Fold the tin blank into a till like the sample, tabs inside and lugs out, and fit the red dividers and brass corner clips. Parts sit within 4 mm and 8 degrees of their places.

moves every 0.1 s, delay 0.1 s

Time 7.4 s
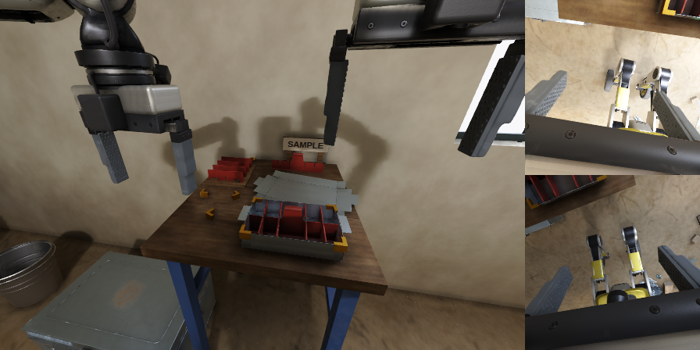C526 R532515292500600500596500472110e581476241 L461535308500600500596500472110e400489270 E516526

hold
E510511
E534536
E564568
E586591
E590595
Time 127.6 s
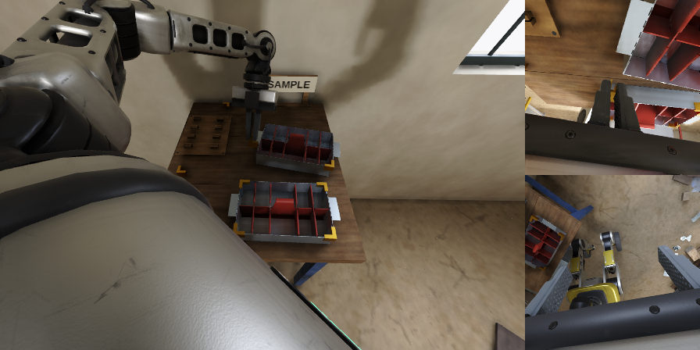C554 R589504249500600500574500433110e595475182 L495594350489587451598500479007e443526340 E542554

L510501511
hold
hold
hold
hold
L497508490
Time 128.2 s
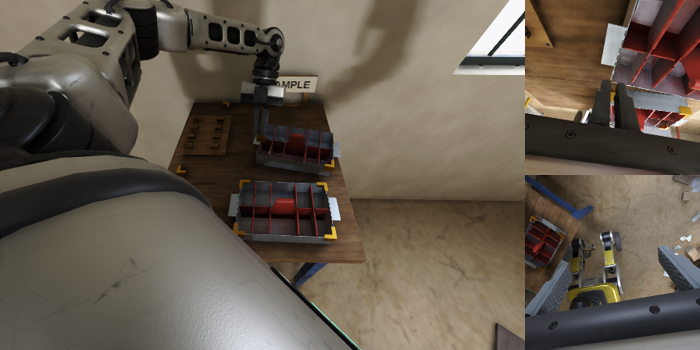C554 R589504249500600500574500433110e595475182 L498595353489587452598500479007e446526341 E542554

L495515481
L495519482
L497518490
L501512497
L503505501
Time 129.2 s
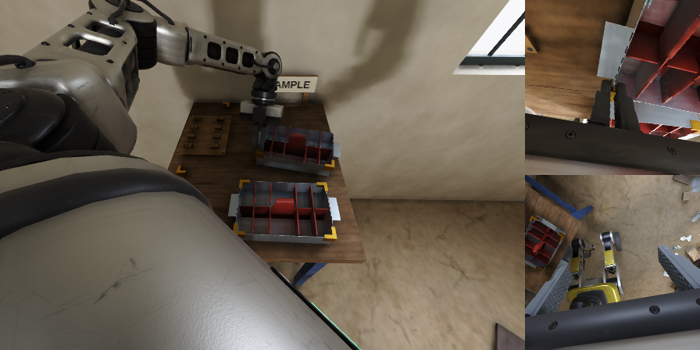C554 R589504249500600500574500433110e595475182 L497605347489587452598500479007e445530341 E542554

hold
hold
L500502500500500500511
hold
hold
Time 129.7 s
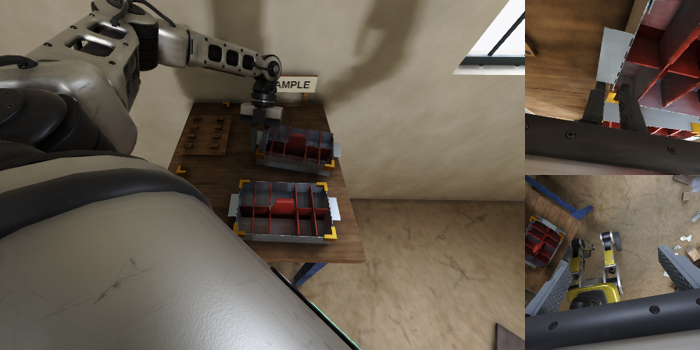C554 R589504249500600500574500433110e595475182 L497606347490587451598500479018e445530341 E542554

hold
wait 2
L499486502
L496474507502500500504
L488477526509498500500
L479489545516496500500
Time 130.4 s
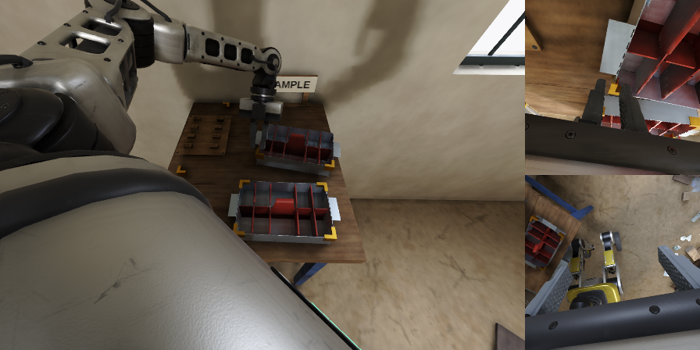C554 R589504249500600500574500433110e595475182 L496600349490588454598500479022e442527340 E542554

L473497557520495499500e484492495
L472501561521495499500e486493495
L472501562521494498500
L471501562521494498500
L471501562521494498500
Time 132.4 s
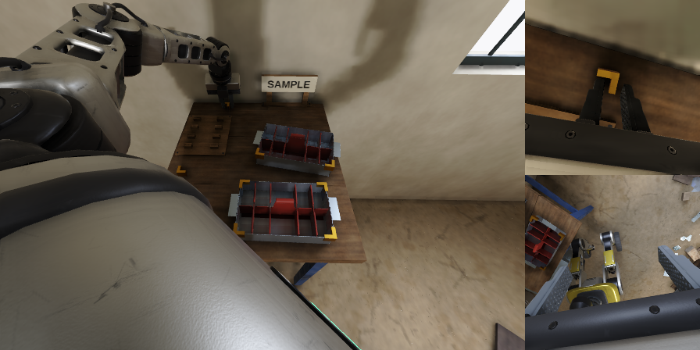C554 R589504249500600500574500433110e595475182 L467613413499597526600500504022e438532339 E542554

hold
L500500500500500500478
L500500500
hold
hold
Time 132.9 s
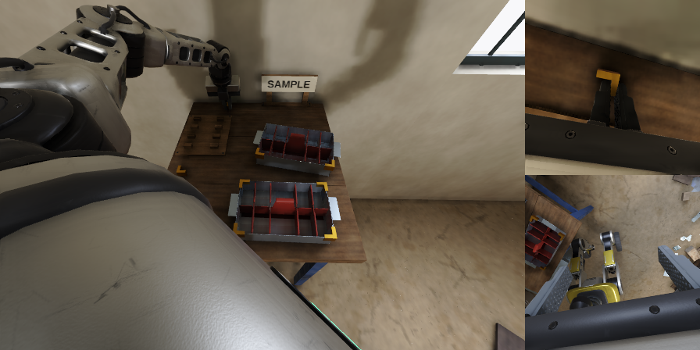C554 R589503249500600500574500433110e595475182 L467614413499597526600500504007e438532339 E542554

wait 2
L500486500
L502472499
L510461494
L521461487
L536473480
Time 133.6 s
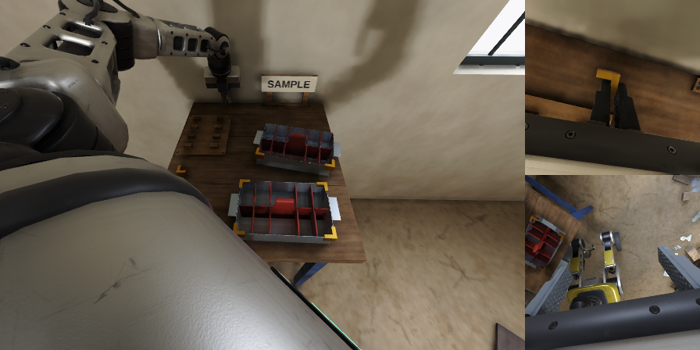C554 R589503249500600500574500433110e595475182 L470601411499596526600500504007e434527338 E542554

L548489473499500500500
L554498470499501500500
L554499469500503500500e518493505
L555498469500506499500e522492506
L555498469499509499500
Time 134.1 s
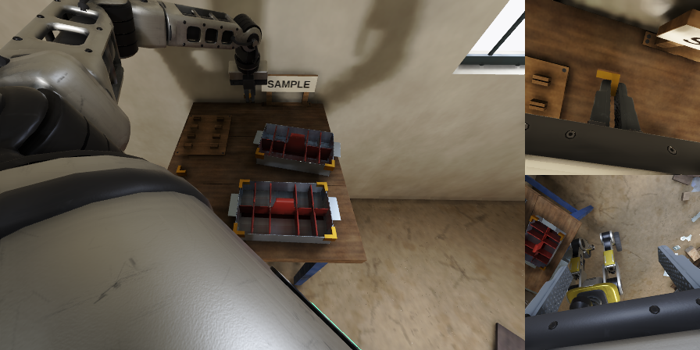C554 R589503249500600500574500433110e595475182 L495596396500597526600500501007e442523340 E542554

L554499469499510500500
L554499469500511500500
L554499469500510500500
L554499469500508500500
L554499470500506500500
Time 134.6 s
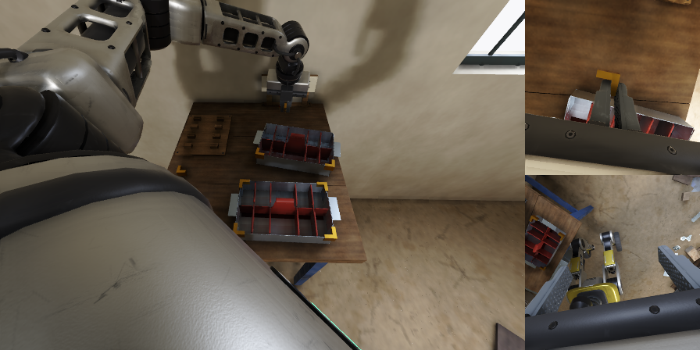C554 R589503249500600500574500433110e595475182 L524595380504597525599500483007e459522342 E542554

L554498470500504499500
L551498471e543496495
L546499473e542498493
L537499479
L526500485
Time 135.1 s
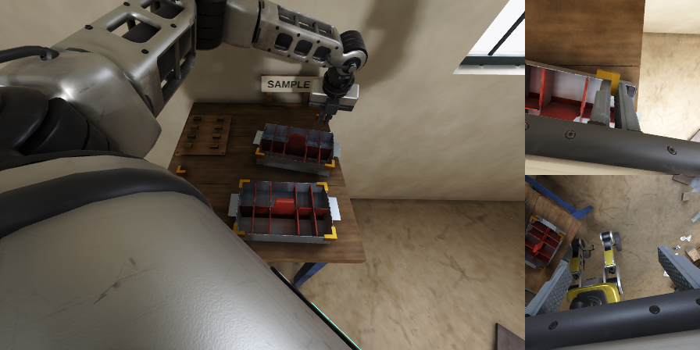C554 R589504249500600500574500433110e595475182 L551595365506597525598500478007e480522340 E542554

L513499493
L504499498
hold
hold
L501509500
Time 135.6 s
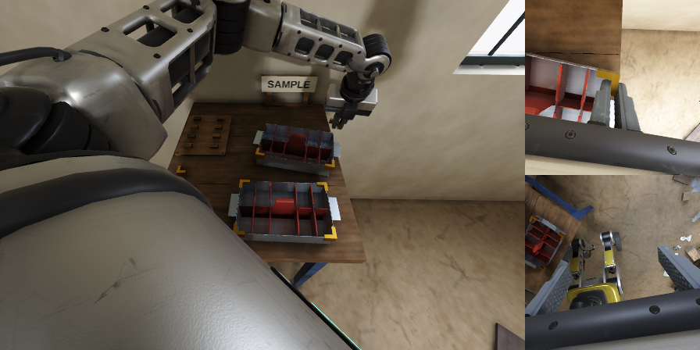C554 R589504249500600500574500433110e595475182 L556595362506597525598499478007e484522339 E542554

L502518500
L501521500
L500516500
L499509498
L497505498
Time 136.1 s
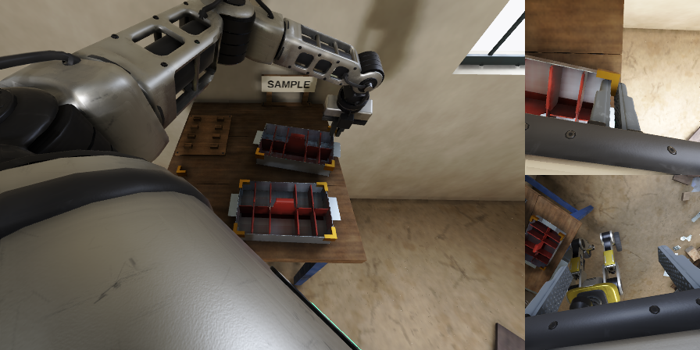C554 R589504249500600500574500433110e595475182 L556603362506597525598499478007e485527338 E542554

L497505499
L499507500
L500508500
L501508500
hold
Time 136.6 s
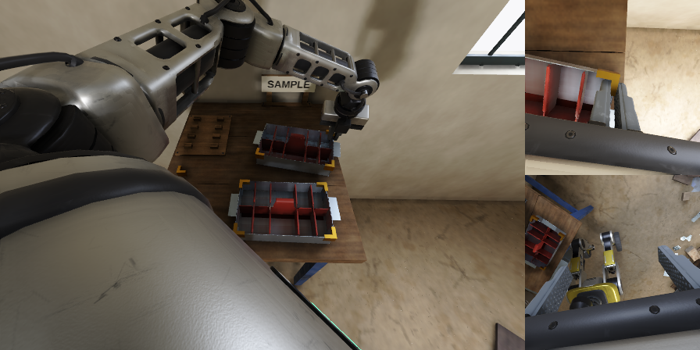C554 R589504249500600500574500433110e595475182 L555606362506597525598499478007e485528339 E542554

hold
hold
L500501500500500500511
hold
hold
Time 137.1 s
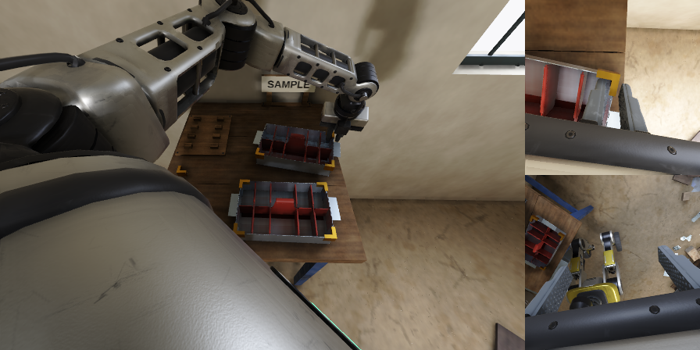C554 R589504249500600500574500433110e595475182 L556607362506597525598500478018e485528338 E542554

hold
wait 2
L500485500
L497471499499498500500
L485462496498493500500
L469465492497486499504
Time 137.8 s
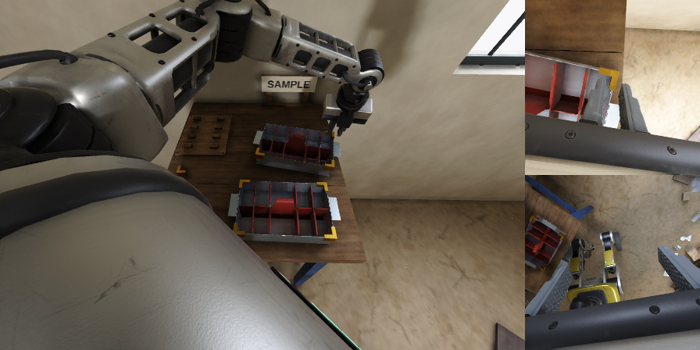C554 R589504249500600500574500433110e595475182 L553597361505597524598499483018e482523340 E542554

L453477488496478499500
L441492485496473499500e451489506
L436501483496470500500e448493503
L435502482496470500500
L435501483496470500500
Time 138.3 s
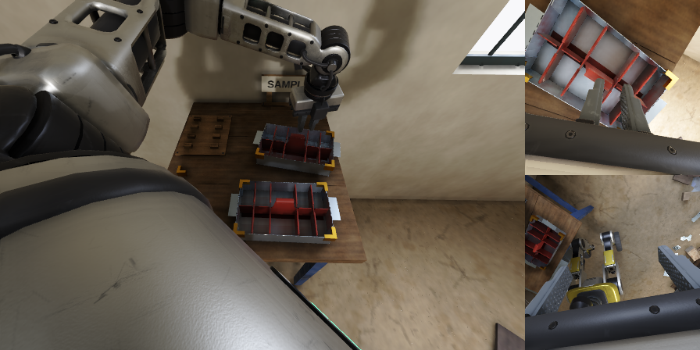C554 R589504249500600500574500433110e595475182 L524591353497598519596497529022e456518342 E542554

L435501483496469501500
L436501483497469501500
L436501482498469502500
L435501482499470503500
L435501483499470503500
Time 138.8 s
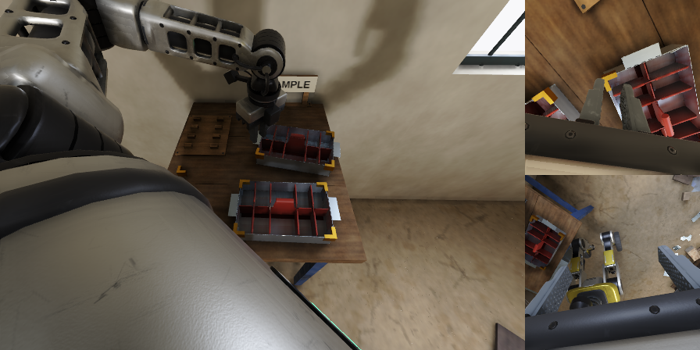C554 R589504249500600500574500433110e595475182 L490591344488599510566500575022e426522334 E542554

L435501483500469503500
L435501483500469504500
L436500483501470505500
L437502483501471505500e459521449
L444514484502474505500e466519451
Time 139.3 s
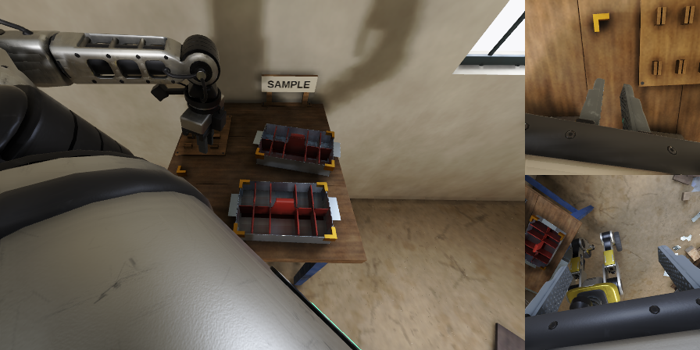C554 R589504249500600500574500433110e595475182 L457591335479598502518502598022e400532311 E542554

L454525487502479504500
L472529492501487503500
L488526497500494502500
L497517499
L499506500
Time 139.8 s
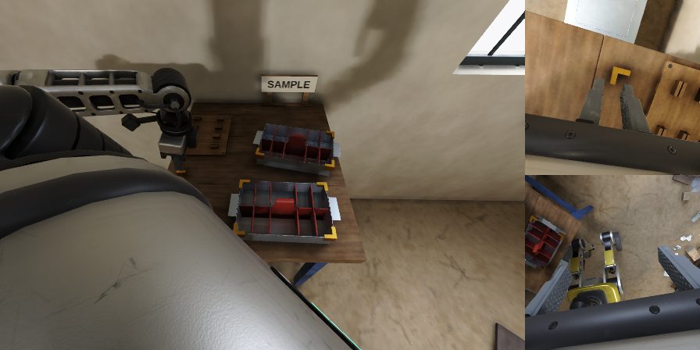C554 R589504249500600500574500433110e595475182 L444604331474597499496500600022e395534301 E542554

hold
hold
L499510501500501500500
L497521502500502500500e504493508
L498525502e505491511
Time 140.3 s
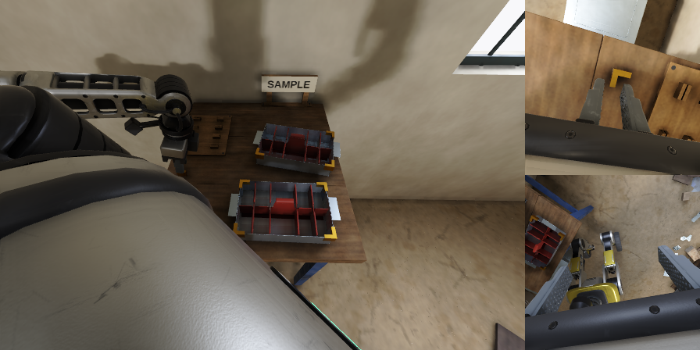C554 R589504249500600500574500433110e595475182 L443607332474597499497500600022e395534302 E542554

L499521501e505492511
L500512500e503494507
hold
hold
hold
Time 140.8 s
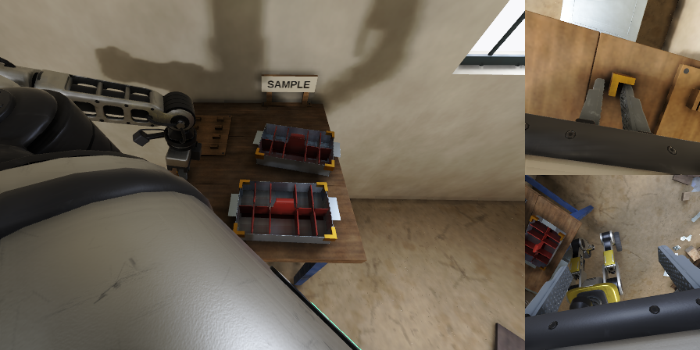C554 R589504249500600500574500433110e595475182 L443614332474597499498500600022e397530306 E542554

L500500500500500500478
hold
hold
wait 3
L500487500
L501473501500502500500
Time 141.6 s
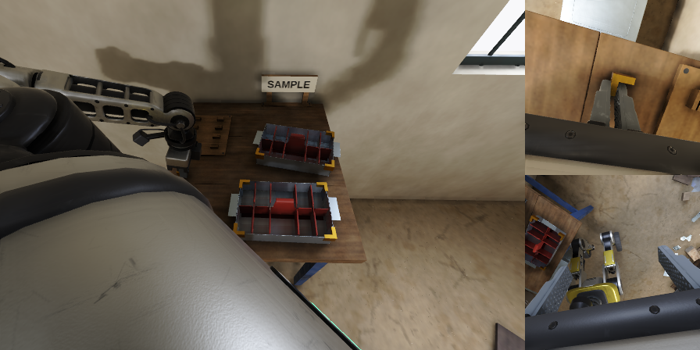C554 R589504249500600500574500433110e595475182 L443613332474597499498500600007e396530305 E542554

L508462505499507498500
L517460512499514498500
L528473520498524497500
L537489526497532496500
L542498530498536496500
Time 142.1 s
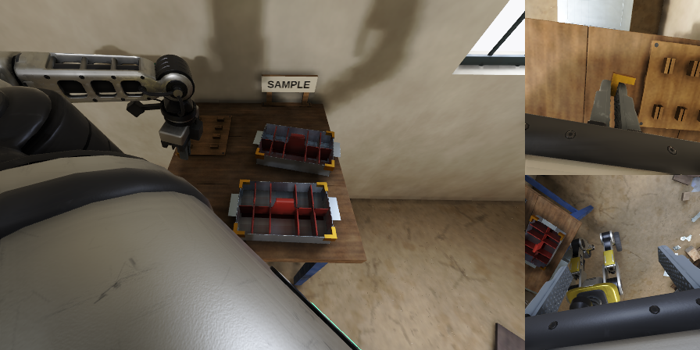C554 R589504249500600500574500433110e595475182 L450597337478597503519501598007e397530307 E542554

L543499530499536496500
L542498529500536496500
L542498529501537497500
L542499530502537498500
Re500500499 L542499530502536498500e529493523
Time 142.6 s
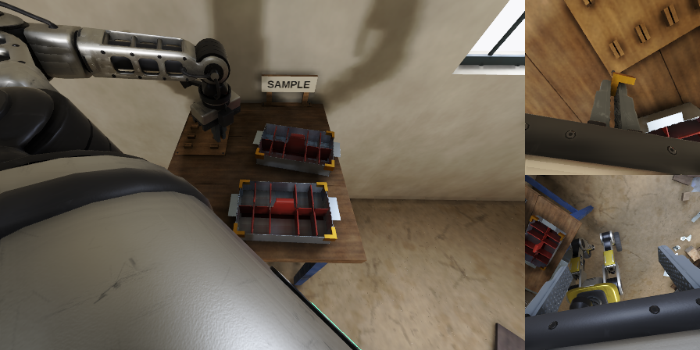C554 R589504249500600500574500433110e595475182 L474596354490599513580500560007e414528326 E542554

L541498529503536499500
L541497529505536500500
L539499527505534501500
L536498525505531501500
L528498520504525501500
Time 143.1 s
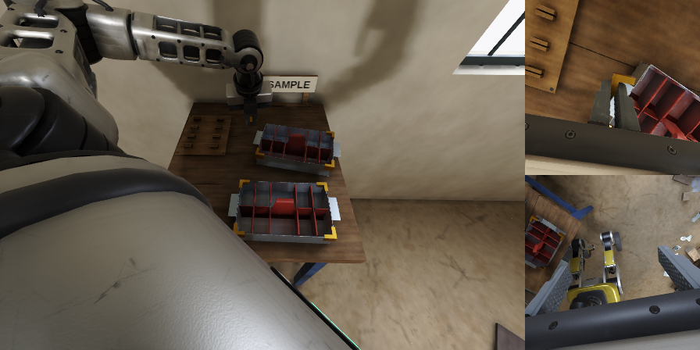C554 R589504249500600500574500433110e595475182 L496595369501598522600499500007e430525336 E542554

L520499514503517500500
L510499507502509500500
hold
hold
L500500500
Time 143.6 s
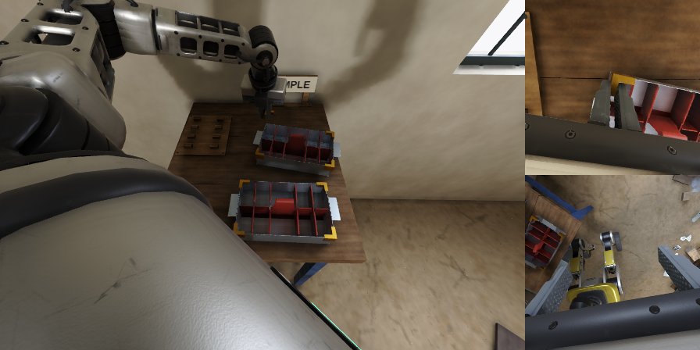C554 R589504249500600500574500433110e595475182 L503595374506597525598500478007e433525337 E542554

L500502500
L499510499
L498517498
L498519499
L499516500
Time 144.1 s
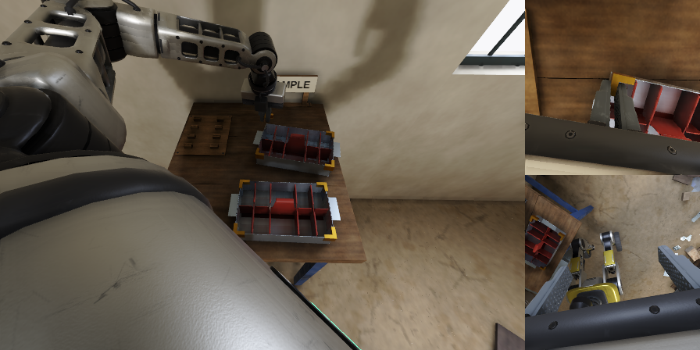C554 R589504249500600500574500433110e595475182 L502600374505597525598500479007e434526338 E542554

L501510498
L503504496
L502504497
L500507499
L500509500
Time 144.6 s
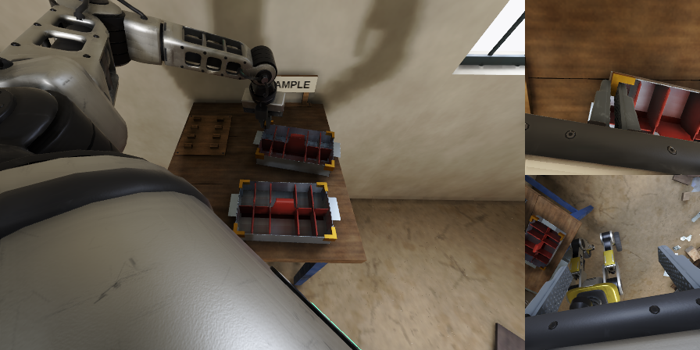C554 R589504249500600500574500433110e595475182 L503604373506597525598500479007e435527338 E542554

L500508500e503498502
Le502499500
L500502500
hold
hold
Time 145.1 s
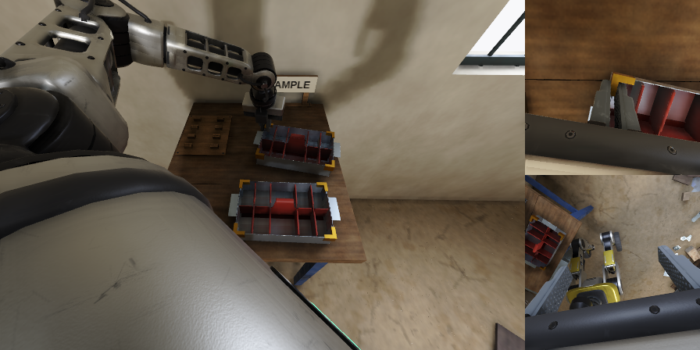C554 R589504249500600500574500433110e595475182 L503606373506597525598500479007e436528338 E542554

L499502500500500500511
hold
hold
hold
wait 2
L499485500499500500500
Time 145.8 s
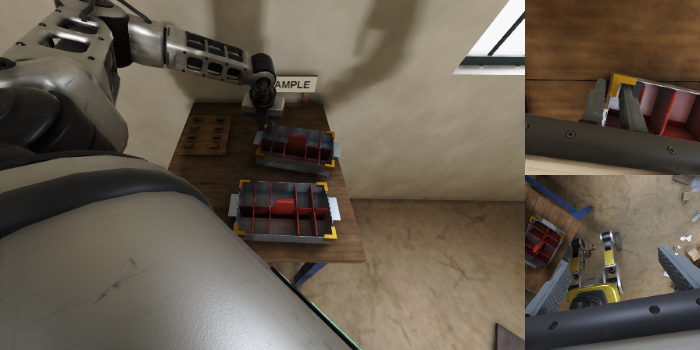C554 R589504249500600500574500433110e595475182 L503607373506597525598500479018e436528338 E542554

L494470500498500500522
L476463500494500501500
L457465500489500503500
L446466499486500503500
L443467499486500503500
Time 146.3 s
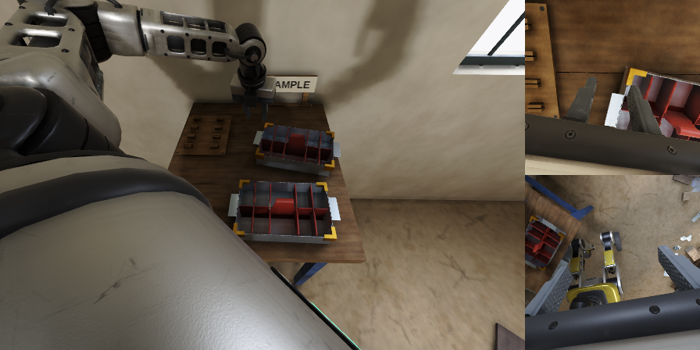C554 R589504249500600500574500433110e595475182 L490591373503599514598500479040e423525332 E542554

L444469500489500503500
L448471501493500502500
L458477501496500501500
L470484501
L484492501
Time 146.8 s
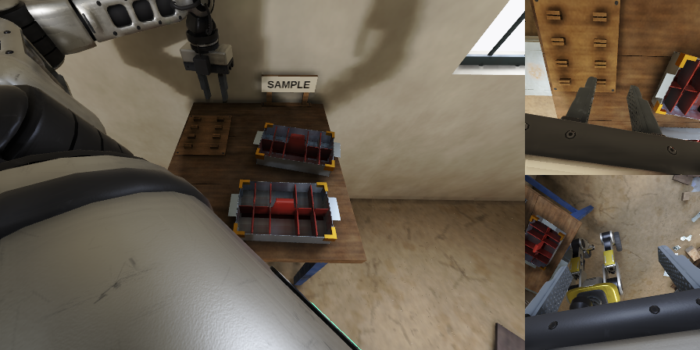C554 R589504249500600500574500433110e595475182 L465577373501600500598499479040e411526323 E542554

hold
L499500500
hold
hold
hold
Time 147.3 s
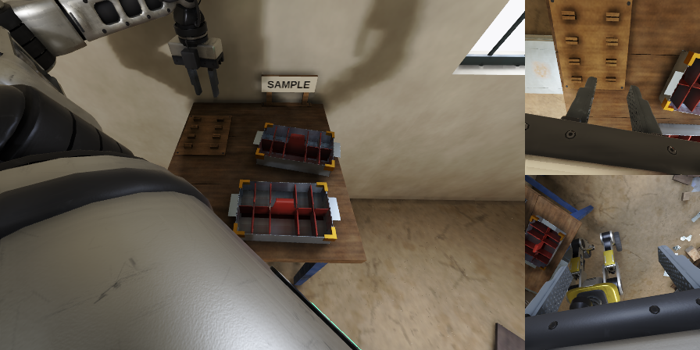C554 R589504249500600500574500433110e595475182 L462575373501600500598500479040e410526323 E542554

hold
hold
hold
hold
hold
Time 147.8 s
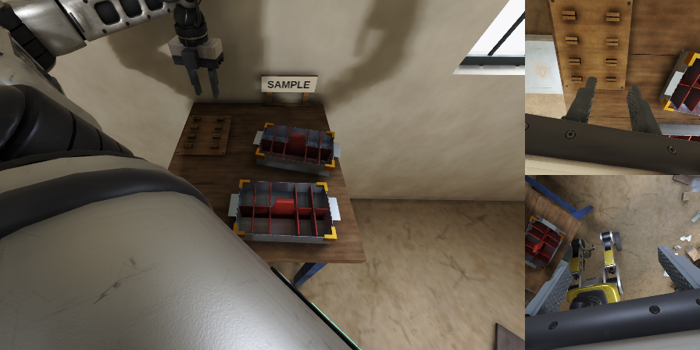C554 R589504249500600500574500433110e595475182 L462575373500600500598500479040e410526323 E542554

done
